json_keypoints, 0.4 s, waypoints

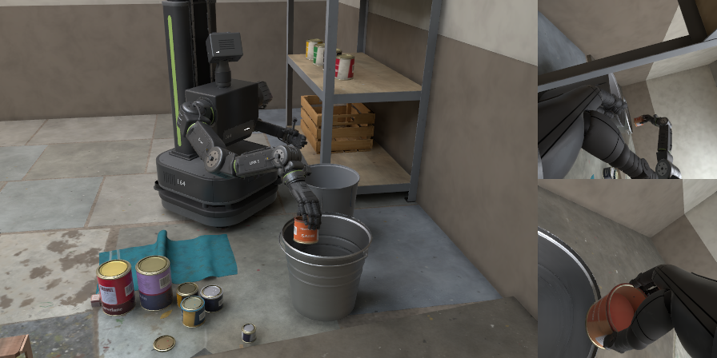R 730 -416 342, 11 -20 -97, 94 -31 17, 63, tips 13 4 105, 18 79 106, 3 80 105, -11 78 102, -23 77 91. L 242 229 323, 12 -89 44, -98 -3 21, 81, tips 13 10 103, 18 -89 104, 3 -89 105, -11 -90 102, -24 -88 86. Camera 1400 -1494 1047, -55 73 -41, 80 60 0
{"right": {"points": [716.7, -392.0, 459.0, 691.1, -403.1, 335.2, 768.5, -428.9, 349.2], "thumb": [12.5, 4.5, 104.9], "index": [17.9, 79.4, 106.3], "middle": [3.0, 80.3, 105.4], "ring": [-10.6, 78.1, 102.5], "little": [-22.8, 77.5, 90.8]}, "left": {"points": [228.0, 336.5, 270.6, 193.2, 228.1, 333.7, 291.5, 230.9, 312.4], "thumb": [12.7, 10.3, 103.3], "index": [17.7, -89.0, 104.3], "middle": [3.3, -89.5, 105.3], "ring": [-10.5, -90.1, 102.1], "little": [-23.6, -87.9, 85.7]}}

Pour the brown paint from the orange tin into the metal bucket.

{"right": {"points": [718.9, -340.5, 451.4, 700.8, -381.3, 334.8, 766.8, -394.6, 349.6], "thumb": [13.7, 32.2, 101.2], "index": [16.9, 63.5, 108.0], "middle": [3.1, 71.4, 104.3], "ring": [-10.7, 78.0, 102.5], "little": [-23.2, 78.6, 90.0]}, "left": {"points": [228.4, 336.2, 271.0, 193.5, 228.0, 334.3, 291.9, 230.8, 313.3], "thumb": [12.6, 10.3, 103.3], "index": [17.8, -89.0, 104.3]}}
